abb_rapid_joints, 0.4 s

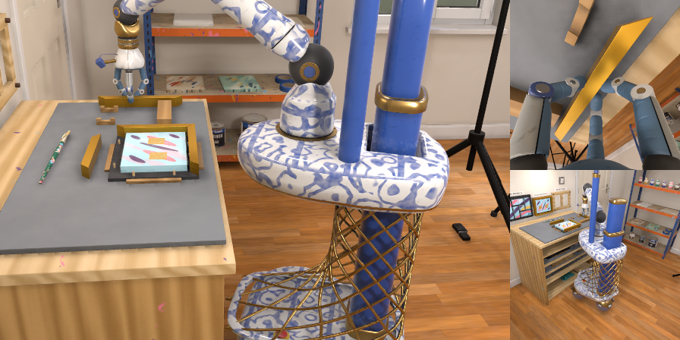R joints -2 48 -28 76 23 60 42, 608 -139 842, 1 -1 -100, 34 -94 2, 19, tips 0 -22 146, 12 10 144, -12 9 144. Torso joints 460. Base. Camera -79 1377 1391, 17 -88 -43, -98 -21 3
MoveAbsJ [-2.4,48.5,-27.6,75.6,22.8,60.5,41.9], vmax, fine, tool0;
g_MoveTo 19.3;
Set_thumb [0.0,-22.0,146.0];
Set_index [12.3,9.7,144.0];
Set_middle [-12.1,9.5,144.3];
Set_torso [459.8];
Set_base [0.0,0.0,0.0];

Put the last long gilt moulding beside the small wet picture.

MoveAbsJ [-3.0,45.8,-28.2,74.5,21.6,64.0,42.5], vmax, fine, tool0;
g_MoveTo 4.6;
Set_thumb [0.0,-13.1,142.6];
Set_index [13.3,3.2,142.5];
Set_middle [-11.1,2.5,142.3];
Set_base [0.1,0.0,0.0];
